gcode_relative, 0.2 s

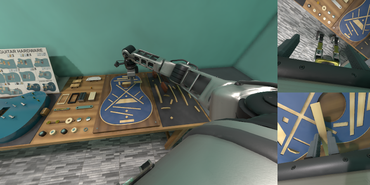R 567 -261 75, 5 -5 -100, 91 -41 7, 17. L 458 159 497, 0 0 -100, 0 -100 0, 110. Base. Head -31 46. Camera 108 -41 492, 59 -35 -72, -51 -86 0

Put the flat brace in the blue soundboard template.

T1 G91 G1 X0.0 Y0.0 Z0.0 A0.0 B0.0 C0.0 S0.0
M100 (base) 50.9 0.0 0.0
